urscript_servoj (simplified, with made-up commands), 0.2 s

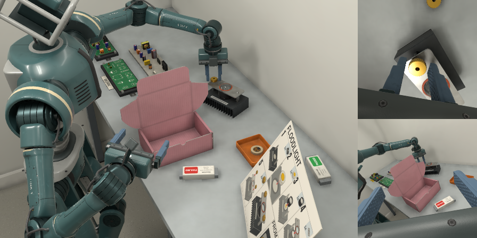R joints 6 46 34 114 -50 90 -36, 349 -296 393, 23 97 -12, 96 -25 -12, 110. L joints 70 61 -78 78 -97 82 109, 499 423 107, 0 -2 -100, 100 5 0, 35. Torso joints 488. Base. Camera 584 -1323 1267, -11 78 -61, 99 8 -7
right: servoj([0.1062, 0.7973, 0.6018, 1.9885, -0.8695, 1.5682, -0.6218])
right: rq_move(0)
left: servoj([1.2159, 1.0643, -1.3618, 1.3574, -1.7002, 1.4289, 1.9068])
left: rq_move(174)
set_torso([0.488])
set_base([0.000, 0.000, 0.0000])

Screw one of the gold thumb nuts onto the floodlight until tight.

left: servoj([1.2047, 1.0607, -1.3441, 1.3541, -1.7071, 1.4382, 2.2636])
set_base([0.000, 0.000, -0.0001])
